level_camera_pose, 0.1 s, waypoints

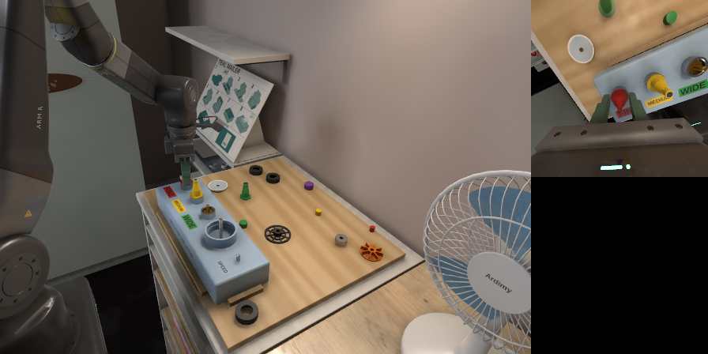R -186 473 763, 0 100 0, 24 0 -97, 34. Base. Camera 1464, 2 52 85, 100 -5 0
R453618441500600500524500403034 B500500500

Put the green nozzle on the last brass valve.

R453613441500600500524500403034
